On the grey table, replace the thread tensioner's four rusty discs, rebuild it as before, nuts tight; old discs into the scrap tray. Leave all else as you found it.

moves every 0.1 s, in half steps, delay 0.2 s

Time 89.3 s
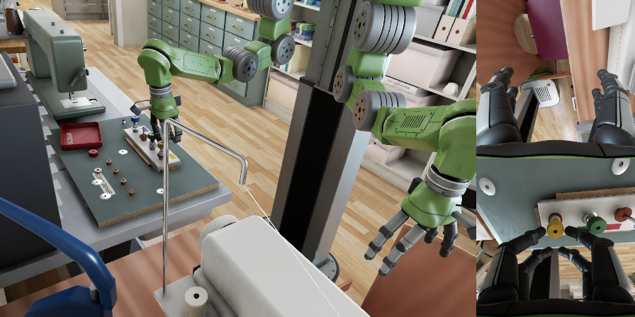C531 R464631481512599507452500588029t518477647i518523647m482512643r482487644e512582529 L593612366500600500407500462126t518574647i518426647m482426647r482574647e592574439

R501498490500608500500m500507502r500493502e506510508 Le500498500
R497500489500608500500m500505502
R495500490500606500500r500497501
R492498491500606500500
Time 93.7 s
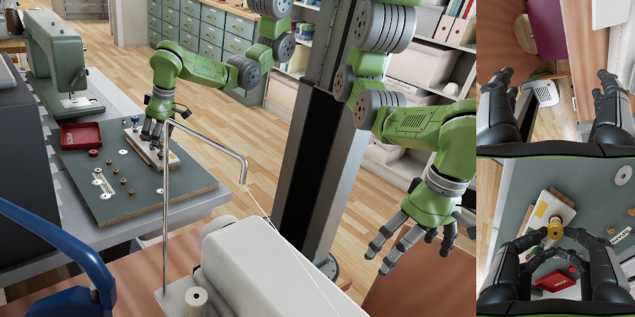C531 R456632480487599504477500403020t519482646i518518646m482506642r482494642e516589531 L593612366500600500407500462126t518574647i518426647m482426647r482574647e592573439

R506500489500384500500t499505498i500494498m500505502r500495502
R507498490500386500500t500504499i500495499m500506502r500494502
R511500491500386500500t500503499i500496498m500505501
R514500494499384502500t500502499i500496499m500504501r500496501e496496501
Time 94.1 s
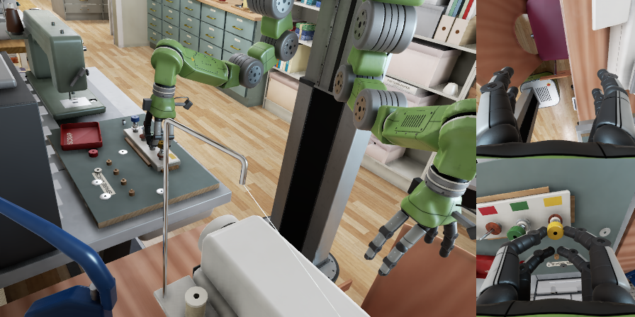C531 R456632477489599492560500420021t518482647i518519647m482510644r482490644e517588534 L593612366500600500407500462126t518574647i518426647m482426647r482574647e592573439

R516498497500384500500i500497499r500497501e494498498
R515498500500384500500t500504499i500495499m500499500r500501500e489498494
R514498502498384499500t500508498i500490497m500494498r500506498e487496494
R515500507500384500500t500512496i500484494m500489495r500511495e488492492
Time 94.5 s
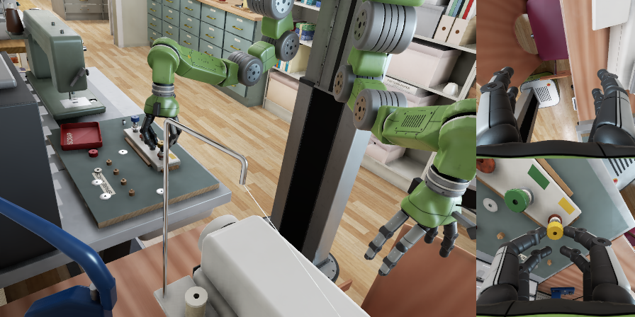C531 R460631475499599486600500495022t519481647i518519647m482515646r482485646e516587534 L593612366500600500407500462126t518574647i518426647m482426647r482574647e592573439

R513500511500384500500t500510497i500486495m500492497r500508497
R513500513500382500500t500507498i500489497m500499500r500501500e489488490
R510498516500384500500t500505498i500492497m500504502r500496502e489494488
R507498517500384500500t500504498i500494498m500505502r500495502
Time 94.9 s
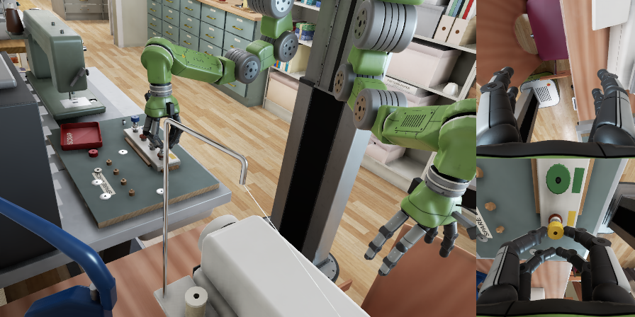C531 R463631477510599491567500574021t519482647i518518646m482507643r482493643e514584532 L593612366500600500407500462126t518574647i518426647m482426647r482574647e592573439

R503500518500382500500t500504499i500495499m500505502r500494502e493484489
R501500517500384500500t500503499i500496498m500505501e493496489
R497498516500384500500i500496499m500503501r500497501e497496491
R493498515500386500500
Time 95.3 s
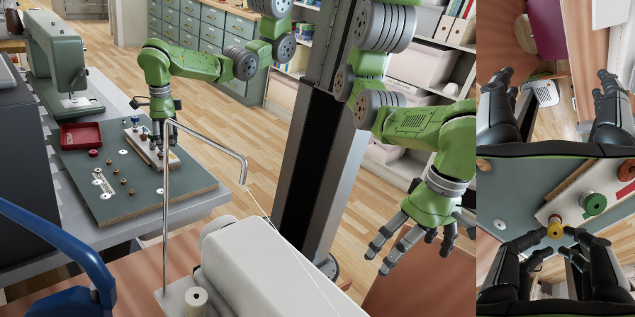C531 R464631480513599502486500599022t519481647i518519647m482512645r482488645e512581530 L593612366500600500407500462126t518574647i518426647m482426647r482574647e592573439

R492500512500404500500t499505498i501492497m500498499r500502499e501490496
R493500508500428500500t499507498i501489497m500495498r500505498e501500498
R496498505500460500500m500495498r500505498
R499498504t500509497i501487496m500494498r500506498
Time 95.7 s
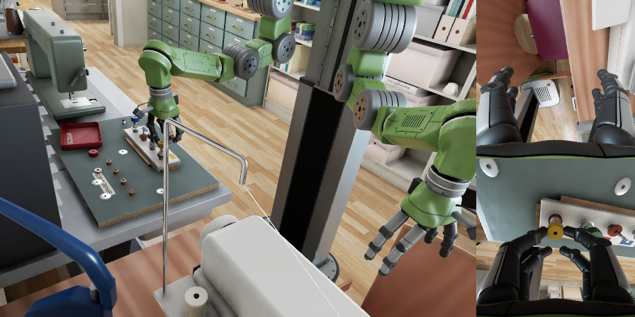C531 R462631483508599511421500561022t518481646i518519646m482513645r482487645e512580529 L593612366500600500407500462126t518574647i518426647m482426647r482574647e592573439

Rt500508497i501488496m500497499r500503499
Rt500506498i501491497m500501501r500499501
Rt500504499i500494498
R501500503500504500500t500501499i500498499m500501500r500499500
R501500503500510500500t500499500i500501500
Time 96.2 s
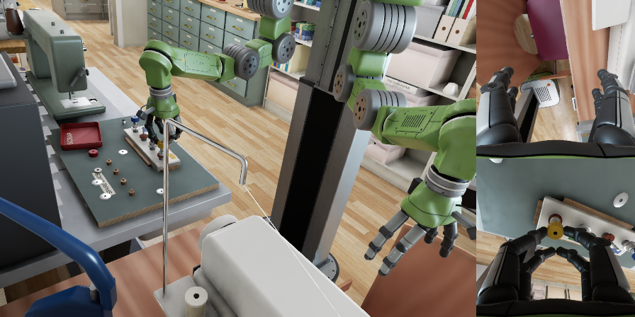C531 R462631483507599512415500552021t518482647i518519647m482508643r482492643e512580529 L593612365500600500407500462126t518574647i518426647m482426647r482574647e592573439

R504498501500522500500t500499500i500501500m500500499r500500499
R504498499498536499500t500498500i500502500m500502500r500498500
R505496497498556499500t500498500i500502500m500503500r500497500
R506494494500576500500t500497500i500503500m500504500r500496500
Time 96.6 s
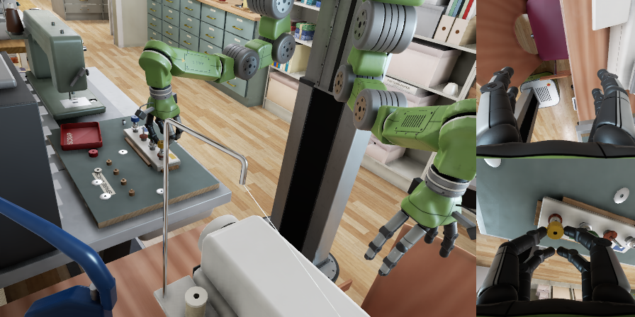C531 R462631483508599511419500559024t518480647i518520647m482509643r482491643e512580529 L593612366500600500407500462126t518574647i518426647m482426647r482574647e592573439

R507494490500596500500i500502500m500508502r500493502
R506494489500610500500t500499500m500509503r500491503e499516504
R502498488500614500500m500508503r500492503e502506507
R500500487500614500500e504508508
